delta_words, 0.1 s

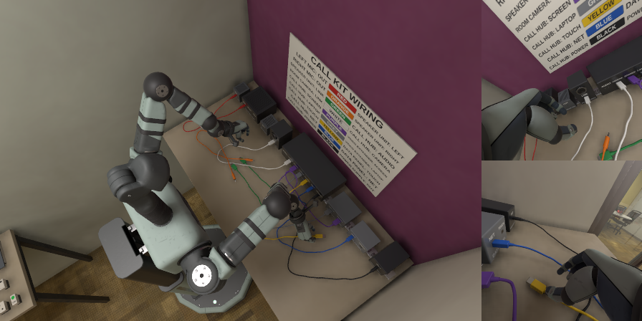R 184 1353 270, 50 86 1, -1 1 -100, 16, tips 13 19 105, 12 59 106, 5 37 62, -8 34 55. L -91 1206 667, 18 98 -12, -60 1 -80, 13, tips 13 -22 104, 13 -57 105, 5 -37 62, -9 -34 55. Base. Camera 1411, -8 91 42, 100 9 0

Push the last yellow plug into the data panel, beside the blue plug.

R right 15 down 25 away 1 cw 1 close 1t500500500i500500500m500499500r500499500 L right 0 close 1t499500500i500500500m500500500r500500500 B500500500
